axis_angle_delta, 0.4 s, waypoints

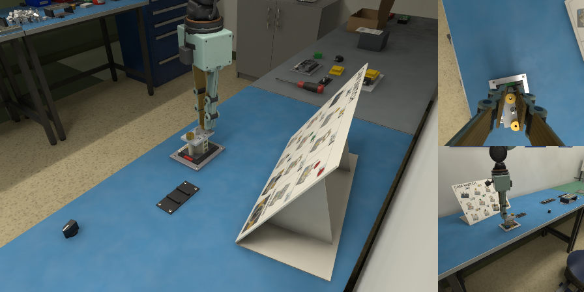R 737 455 102, 0 0 -100, 66 -75 0, 20. Base. Camera 865 -277 553, -10 80 -59, 99 12 -1

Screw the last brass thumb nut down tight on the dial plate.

position: 0.3 -0.5 0.0; rotation: 0.00 0.00 -1.00 38.3; gripper: 1.5
base: 0.0 0.0 0.0
